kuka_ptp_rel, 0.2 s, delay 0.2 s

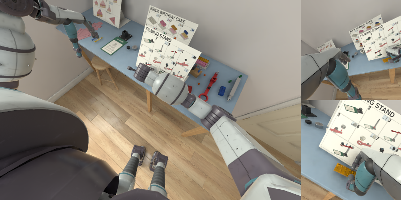R joints 62 10 -74 100 4 -98 90, 609 172 29, 3 8 -100, 96 -28 1, 7, tips 24 38 133, 26 76 135, 8 55 79. L joints 16 57 30 136 61 -96 24, 493 449 345, 0 0 -100, -100 0 0, 119, tips 21 14 152, 30 -130 154, 6 -130 154. Torso joints 496. Base. Camera 162 19 679, 39 13 -91, 31 -95 0

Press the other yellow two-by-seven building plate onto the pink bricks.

R: PTP_REL {A1 -0.89, A2 5.17, A3 0.55, A4 5.90, A5 0.96, A6 -0.96, A7 0.19}
R: GRIP(0.0)
R: SET_thumb({thumb_x -0.4, thumb_y 1.9, thumb_z -0.5})
R: SET_index({index_x 0.0, index_y -1.6, index_z -0.5})
L: PTP_REL {A1 -0.07, A2 -0.07, A3 0.07, A4 -0.12, A5 0.00, A6 0.06, A7 -0.15}
